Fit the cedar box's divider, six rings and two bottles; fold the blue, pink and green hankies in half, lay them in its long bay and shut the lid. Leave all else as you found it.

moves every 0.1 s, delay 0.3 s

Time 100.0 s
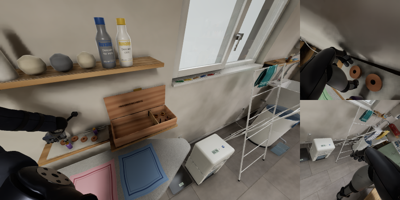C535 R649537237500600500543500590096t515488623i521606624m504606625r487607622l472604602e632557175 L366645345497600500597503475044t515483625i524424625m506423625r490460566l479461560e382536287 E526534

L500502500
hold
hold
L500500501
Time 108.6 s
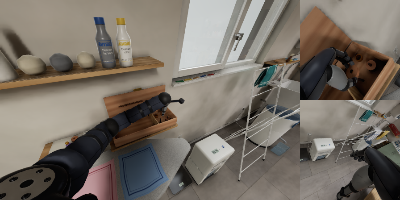C535 R649537237500600500543500590096t515488623i521606624m504606625r487607622l472604602e632557175 L529626391500600503498503400031t515476624i524431625m506430625r490457556l478458550e459598331 E526534

L509508504
L506509503
L503509502
L501508500
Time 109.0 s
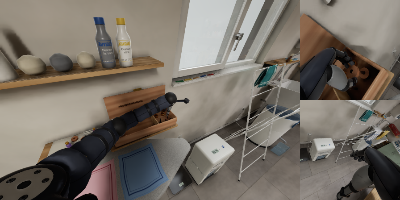C535 R649537237500600500543500590096t515488623i521606624m504606625r487607622l472604602e632557175 L536628394500600503498503400031t515476624i524431625m506430625r490457556l478458550e465597330 E526534

L500506500
L499503500
hold
hold
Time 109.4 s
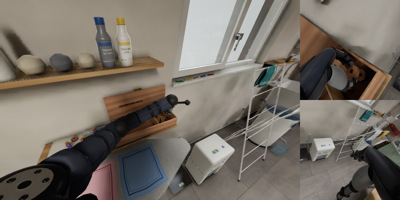C535 R649537237500600500543500590096t515488623i521606624m504606625r487607622l472604602e632557175 L538632394500600504498504400031t515476624i524431625m506430625r490457556l478458550e466598330 E526534

hold
L500502500t502486497
L500504499
L500505499
L500506500
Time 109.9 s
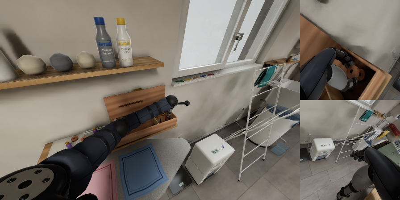C535 R649537237500600500543500590096t515488623i521606624m504606625r487607622l472604602e632557175 L537632394500600504498504400031t515476624i524431625m506430625r490457556l478458550e466598330 E526534

L500507500
L500507500
L500506500
L500507500i498507498
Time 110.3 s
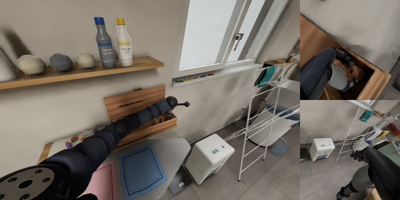C535 R649537237500600500543500590096t515488623i521606624m504606625r487607622l472604602e632557175 L538635394500600504498503400031t515476624i524431625m506430625r490457556l478458550e466599329 E526534

L500507500
L500507500
L499505500
L499504500
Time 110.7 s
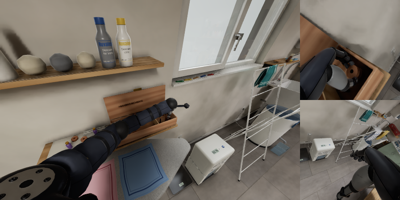C535 R649537237500600500543500590096t515488623i521606624m504606625r487607622l472604602e632557175 L538638394500600504498504400031t515476624i524431625m506430625r490457556l478458550e467600328 E526534

hold
hold
hold
Lt500493499i500503500m500504499
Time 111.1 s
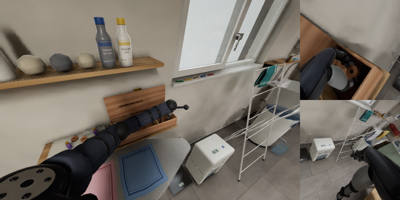C535 R649537237500600500543500590096t515488623i521606624m504606625r487607622l472604602e632557175 L537640394500600504498504400031t515476624i524431625m506430625r490457556l478458550e466601328 E526534

Lt500499500i500501500m500501500
L500500500t500501500i500499500m500498500
Lt500502500i500497500m500497500
Lt500503500i500496500m500496500
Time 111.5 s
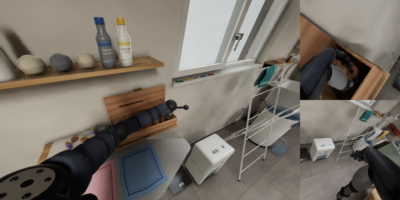C535 R649537237500600500543500590096t515488623i521606624m504606625r487607622l472604602e632557175 L537640394500600504498504400032t515477624i524430625m506430625r490457556l478458550e466601328 E526534

Lt500504500i500496500m500496500
Lr500501504l500501503
hold
Lr500502507l501502506
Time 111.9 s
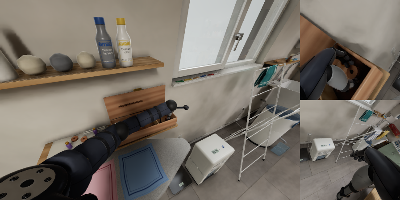C535 R649537237500600500543500590096t515488623i521606624m504606625r487607622l472604602e632557175 L538640394500600504498504400040t515480625i524426625m506426625r490457556l478458550e466601328 E526534

Lr500500504l500501503
Lr500499503l501502503
Lr500500502l501501503
hold
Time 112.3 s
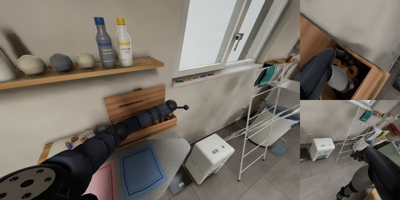C535 R649537237500600500543500590096t515488623i521606624m504606625r487607622l472604602e632557175 L538640394500600504498504400042t515482624i524425625m506424625r490459562l478460555e466601328 E526534

hold
Lr500501501l500500501
Le505510493
Lr500501501e510517487
Le513518485
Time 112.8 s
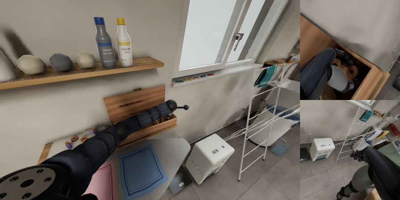C535 R649537237500600500543500590096t515488623i521606624m504606625r487607622l472604602e632557175 L538640394500600504498504400043t515482624i524425625m506424625r490459565l479461559e466601328 E526534

Le514517484
Le515516484
Le516514484
Le517512483
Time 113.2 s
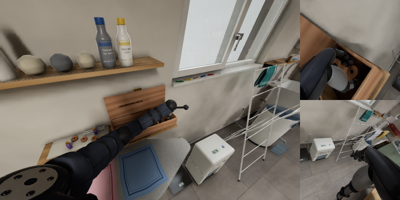C535 R649538237500600500543500590096t515488623i521606624m504606625r487607622l472604602e632557176 L538640394500600503498503400043t515482624i524425625m506424625r490460566l479461559e472609322 E526534

Le514509487
hold
hold
hold
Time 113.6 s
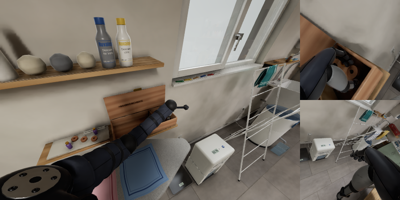C535 R649538237500600500543500590096t515488623i521606624m504606625r487607622l472604602e632557175 L538640394500600503498503400043t515482624i524425625m506424625r490460566l479461559e479614316 E526534

L500499500i500499500
L500495500t500501500i500498500m500499500
L500490499e496496505
L498485499e492493508
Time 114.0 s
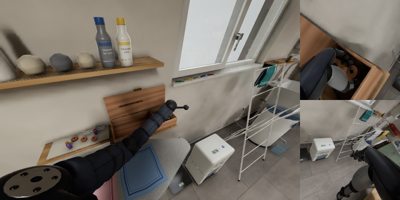C535 R649537237500600500543500590096t515488623i521606624m504606625r487607622l472604602e632557175 L538640394500600504498504400043t515482624i524425625m506424625r490460566l479461559e479614315 E526534

L496482499501500500500
L491479497502501500500
L484479495503500500500e490507498
L475480492504499500500
